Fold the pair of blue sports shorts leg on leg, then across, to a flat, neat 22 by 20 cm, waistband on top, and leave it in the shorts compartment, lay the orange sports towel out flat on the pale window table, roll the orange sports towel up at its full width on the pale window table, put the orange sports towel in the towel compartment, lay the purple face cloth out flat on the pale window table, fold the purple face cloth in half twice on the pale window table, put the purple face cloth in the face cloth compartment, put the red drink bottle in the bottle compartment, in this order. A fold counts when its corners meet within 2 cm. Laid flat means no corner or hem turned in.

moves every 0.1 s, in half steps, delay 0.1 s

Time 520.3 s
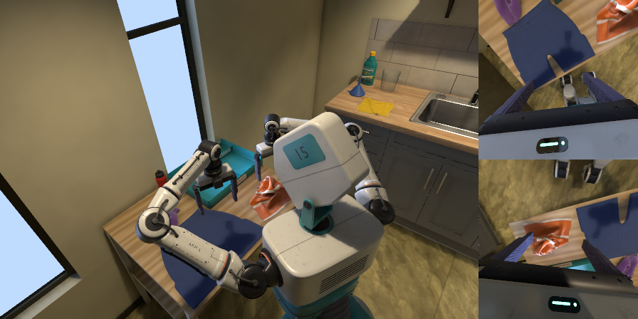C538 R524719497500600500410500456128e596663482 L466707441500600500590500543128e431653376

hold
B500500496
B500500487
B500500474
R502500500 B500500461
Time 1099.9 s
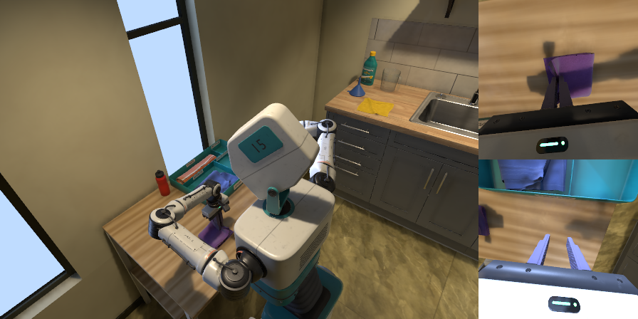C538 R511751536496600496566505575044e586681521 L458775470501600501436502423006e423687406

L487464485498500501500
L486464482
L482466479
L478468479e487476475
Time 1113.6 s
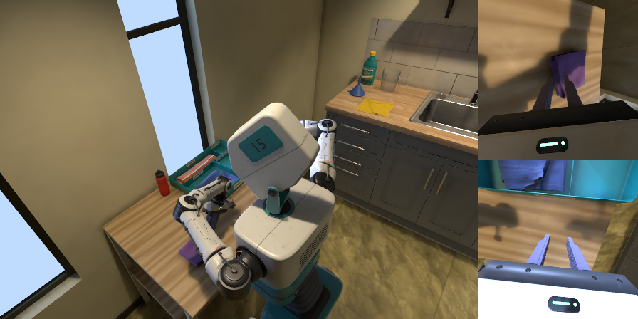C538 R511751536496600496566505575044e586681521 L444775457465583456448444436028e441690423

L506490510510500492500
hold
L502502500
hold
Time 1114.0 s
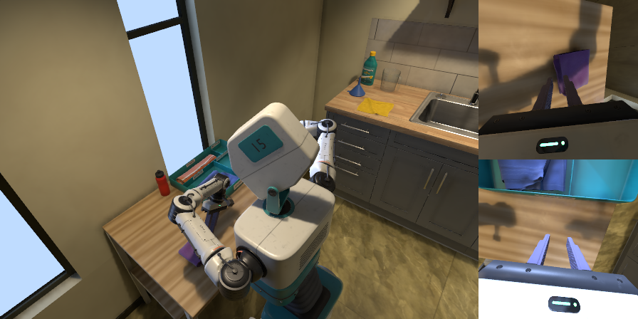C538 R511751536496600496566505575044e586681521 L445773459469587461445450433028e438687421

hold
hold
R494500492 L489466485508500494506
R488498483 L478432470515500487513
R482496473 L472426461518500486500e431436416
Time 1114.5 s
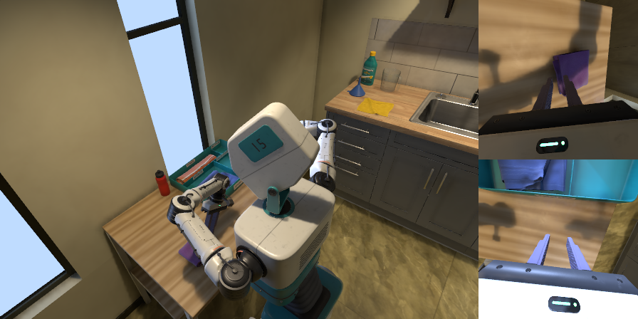C538 R510751536496600496566506575044e586681521 L444770457470588463444453432028e435685418

R478498470 L473438459516498485508e441450417
R471502465 L473450457513498487500e448462414
R465502457498498501500 L470460452510500490508
R457502447 L469464446508500492500
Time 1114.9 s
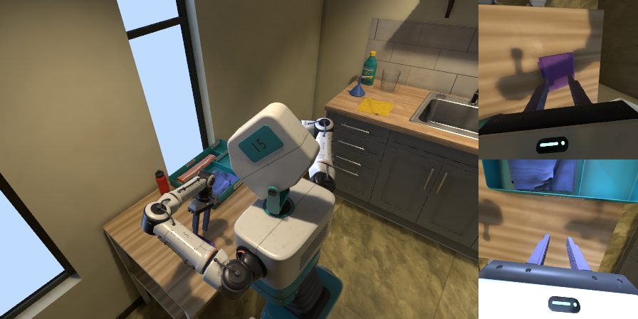C538 R505750529496600496566505575044e582679522 L438756448480595475440468426049e421673399

R450502439498498501500 L468468443508500492507
R444504432497498503500 L466472441510500492500
R443506427497498503503e440486503 L469474439508500492508
R441506427498498501500e434480499 L471476440508500492500
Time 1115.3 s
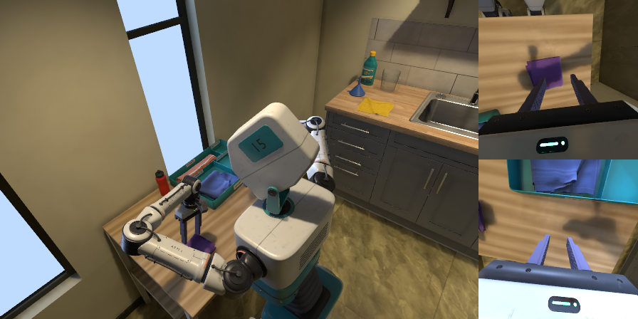C538 R494751516495600494565507576044e573677523 L431749436486598484438479424064e412671378

R439506426498498501500 L470478442508498492508
R441508427497498503500 L472482442508498492500
R442508431497498503500 L476484443508500492505e500508412
R445510434497500503500 L480488446505500495500
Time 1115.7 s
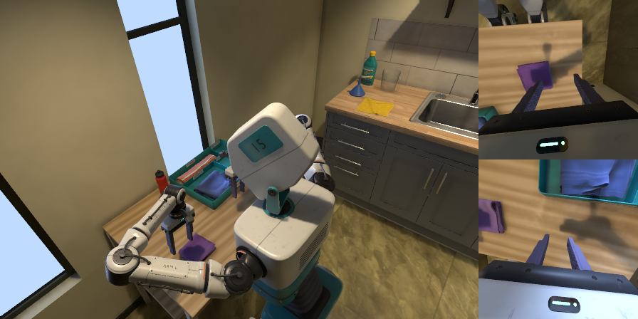C538 R481753500494600493564509577047e557674523 L425744423493599491438488423080e409672357

R447510436495500503500 L479490448503500497505
R449514437 L481490450
R449516437497500503500 L483490451500500498505
R449518437497500505500e439500478 L485490449502500499500
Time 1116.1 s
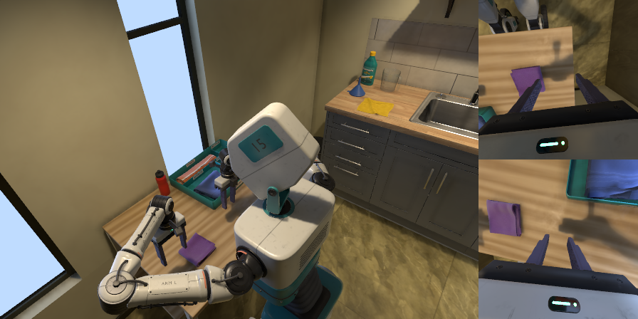C538 R469755485493599491563512577047e542674520 L420742411496600495437493423090e410675341

R448518439 L487490450503500497505
R450520439497498503500 L487492452
R448524439495498503500 L486492454502500499505
R448526439495500503500 L488494454502500499500
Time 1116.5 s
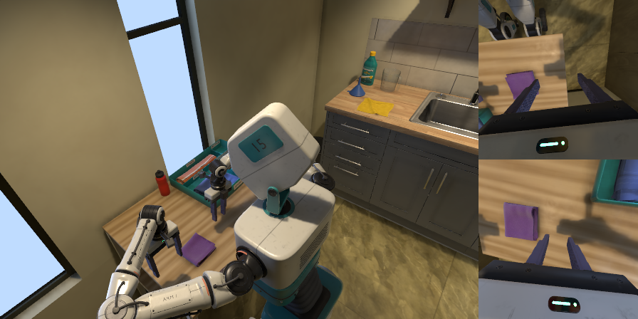C538 R458760471491599489563514577047e528675514 L417740400498600497437496423100e414679327

R451526437497500503500 L490496453503500497505
R451528437497500503500 L492496453
R453528444497500503500 L495498458500500498500
R471516467 L498500475
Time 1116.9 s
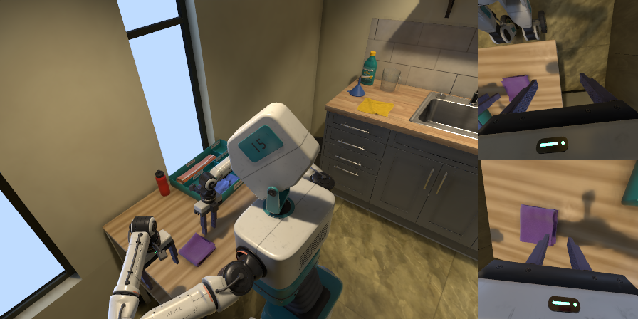C538 R447766457490598486562518576047e514679506 L415738390500600500437499423110e419685316

R490504490
hold
R502500500500500502500
L498500500
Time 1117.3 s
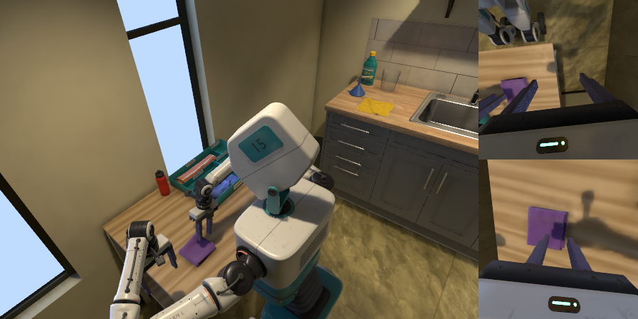C538 R443768453489598485562519576047e510681503 L415738386500600500437500423110e421686313

hold
R500502502
R500508500
R499514498
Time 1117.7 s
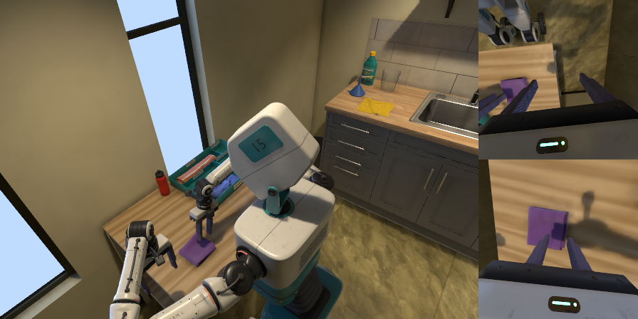C538 R443768453488598485562519576047e511681503 L414738386500600500437500423110e421686313

R499518498
R499518498
R500518498
R500516498502502499500
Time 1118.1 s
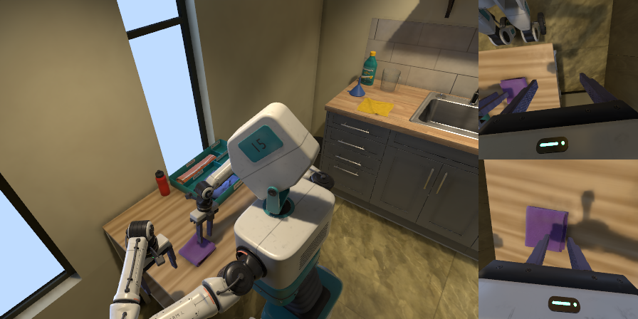C538 R443771452488598485562519576047e510683503 L414738386500600499437500423110e421686313

R500516498
R500518500
R500518500
R500518500
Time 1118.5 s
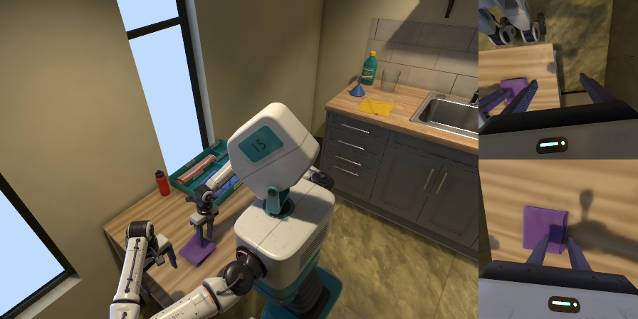C538 R443775452489598486563518576047e509685502 L414738386500600500437500423110e421686313

R500518500
R500518500
R500518500
R500516500
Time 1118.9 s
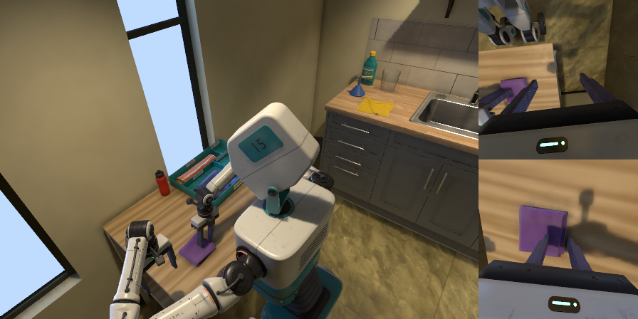C538 R443779452489598486563518576047e508687502 L414738386500600499437500423110e421686313

R500510500
hold
hold
hold
hold
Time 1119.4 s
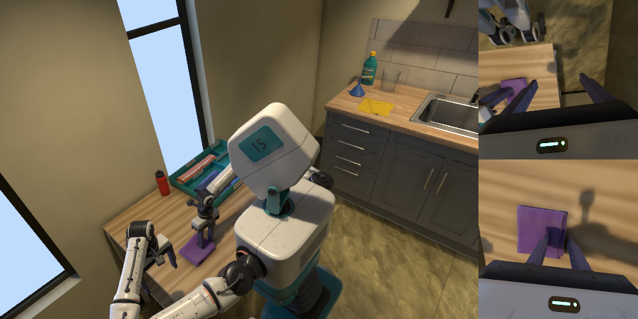C538 R443781452488598486563518576047e508688502 L414738386500600500437500423110e421686313

R499504498498500501496
R497504495493500504492
R497502495493500504500
R499502498495500503488
R497504495 L500500500
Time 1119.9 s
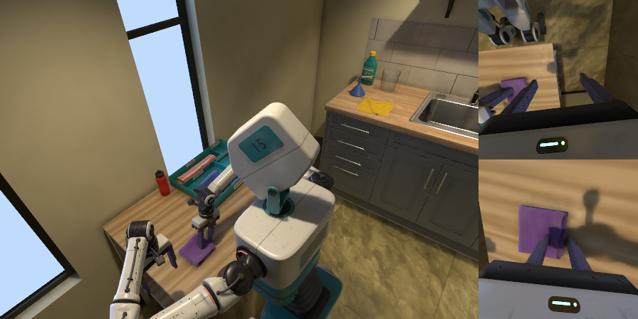C538 R442781451486597483562522575047e509689504 L414738386500600499437500423110e421686313

R499504496498500501496
R497502495495500503500
R499502498495500505496e505502505
R497502495495500505500e507498506
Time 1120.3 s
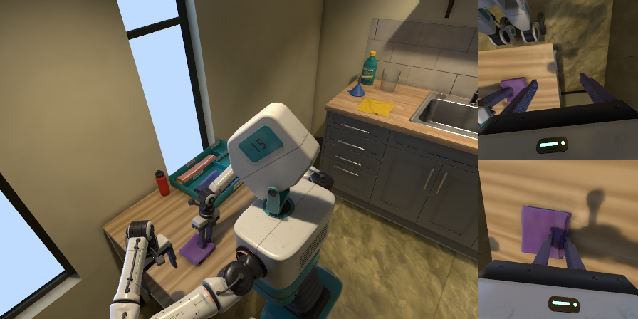C538 R441781451484597480562526574031e510690505 L414738386500600500437500423110e421686313

R499502498495500503497 Le500498498
R499502498496500501500
R500504500
hold
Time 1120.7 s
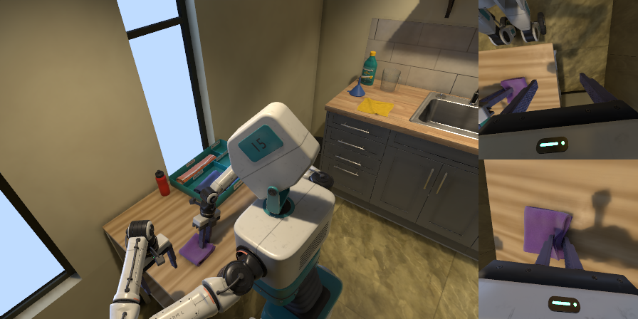C538 R441781450481595476561531573026e512690506 L414738386500600500437500423110e421686313

hold
R500502498500500502497
R499502496497500503491
R499502496497500503500
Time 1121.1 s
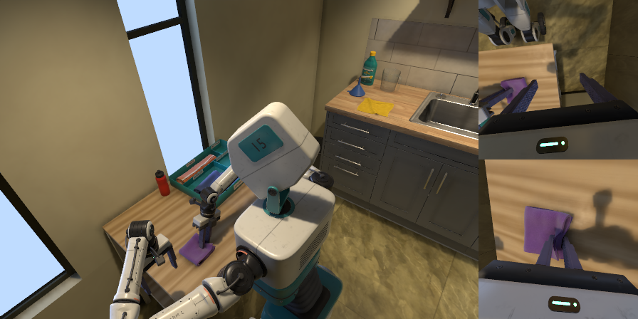C538 R441781450480595476560531573023e512690506 L414738386500600499437500423110e421686313

R499502498498500501500
hold
R500504498
hold
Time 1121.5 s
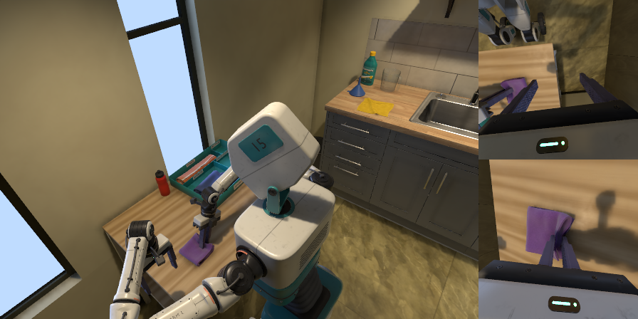C538 R440781449478594474560534573017e513691507 L414738386500600500437500423110e421686313

R500504498500500500491
R500502498500500500491
R500502498500500500491
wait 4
R500504500500500498493
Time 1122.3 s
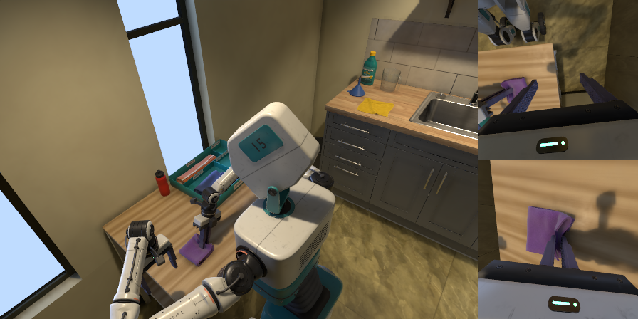C538 R440781449478594474560535572013e513691507 L414738386500600500437500423110e421686313

R500504500500500498494
R500504500500500500494
R502504500500500500494
hold
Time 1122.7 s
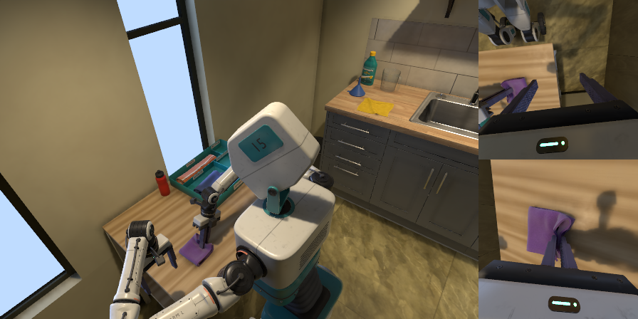C538 R440780449478594474560535572011e513691507 L415738386500600500437500423110e421686313

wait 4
R500492500
R499480498
R497474497
R495470497
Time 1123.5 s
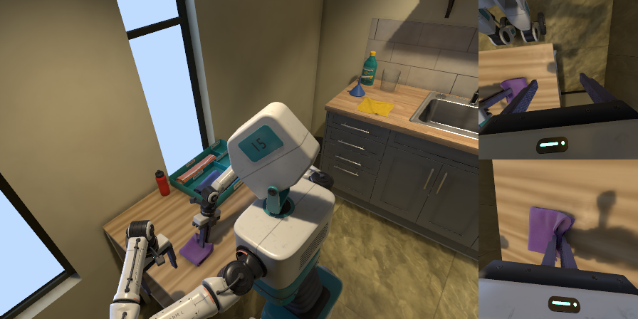C538 R440778449478594474560534572011e513689507 L414738386500600499437500423110e421686313

R495470497
R495470497
R495470497
R495472497
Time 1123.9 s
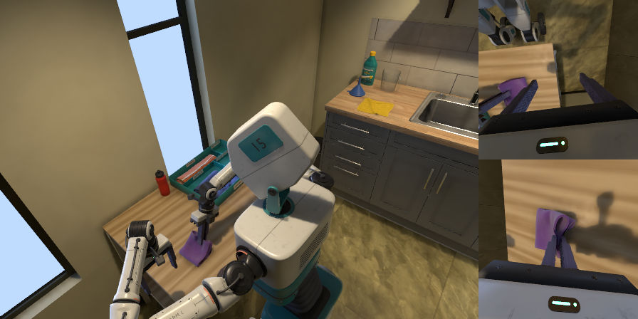C538 R439773448478594474560534572011e513686506 L414738386500600499437500423110e421686313

R494472499
R494472499
R497484497
hold
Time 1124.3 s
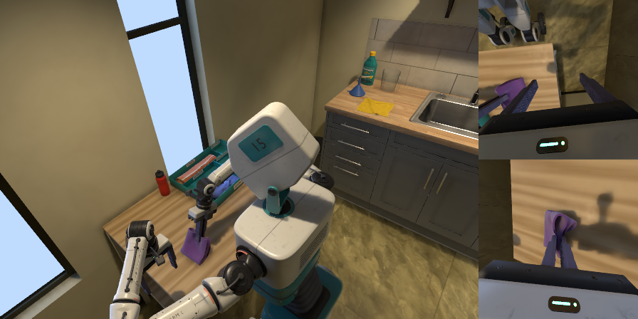C538 R438766447478594474560534572011e513683506 L414738386500600499437500423110e421686313

R500500500
hold
R500494502
R501464506500504500500
R501434513500508500500
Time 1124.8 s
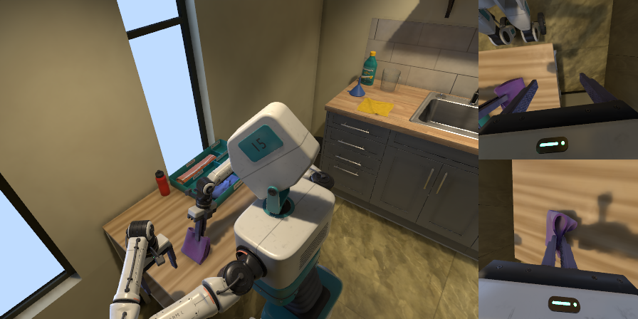C538 R438765447478594474560534572011e513683506 L414738386500600499437500423110e421686313

R502428519500510500500
R504440526498512500500
R510450535498516500500
R516458545500518500500
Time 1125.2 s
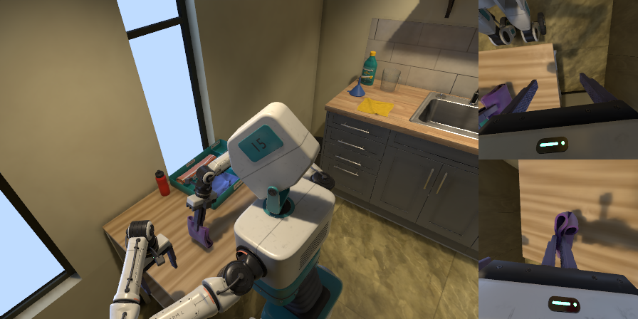C538 R438750451476594475565534568011e517676508 L414738386500600500437500423110e421686313

R522462556500520502500
R528468566498520501500
R530472575498520500500
R529474577500520500500
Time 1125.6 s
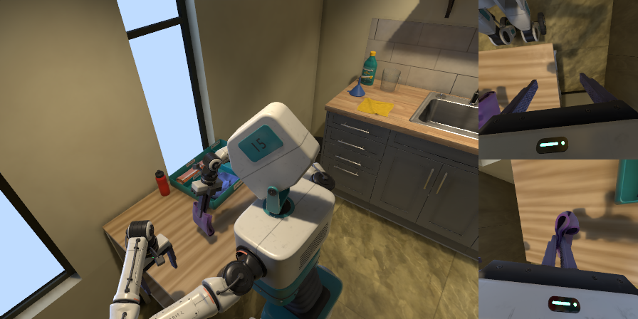C538 R443742464471593479574536557010e528671513 L414738386500600500437500423110e421686313

R531480577500520500500
R529486577500520500500
R528492574500520500500
R525496571500520500500
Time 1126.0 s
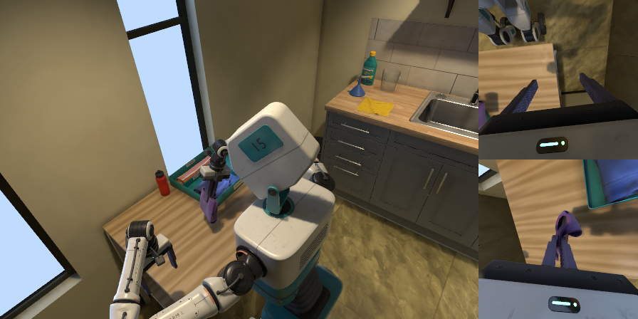C538 R450737481468593483582536544010e542671519 L414738386500600500437500423110e421686313

R523498571500522500500e545498508
R525498571500522502500
R525496571501522502500
R524498573502522500500
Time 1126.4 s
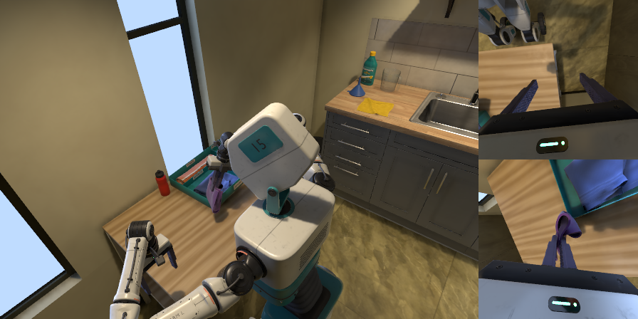C538 R455736497465593488588537530009e552671521 L414738386500600500437500423110e421686313

R522498573500524500500
R522498573500524502500
R522500575500522502500
R522500575500522502500
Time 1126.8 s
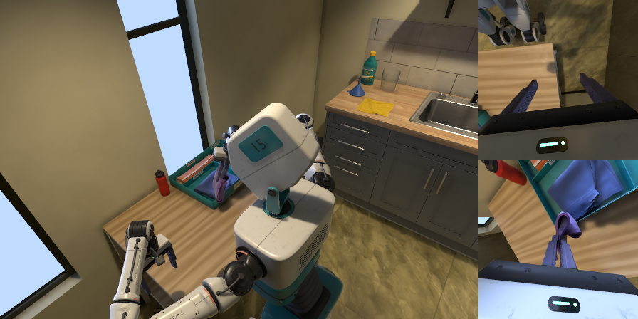C538 R460736513462592494591538515009e561673523 L414738386500600500437500423110e421686313

R520500572500524500500
R520498574502524500500e521498499
R520498574501522502500
R518498574500522502500
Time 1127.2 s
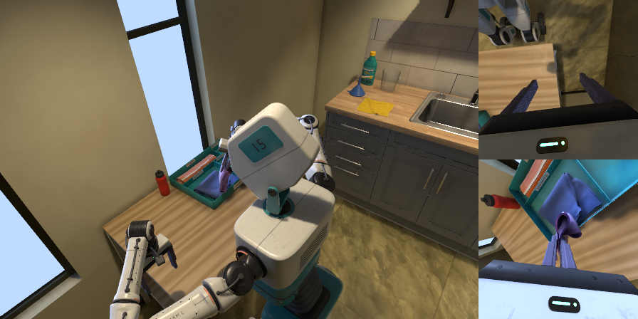C538 R465736530461592501592539499009e566675523 L414738386500600500437500423110e421686313

R518500574500524502500
R515500575501524502500
R515500575501522502500
R513500577500520500500
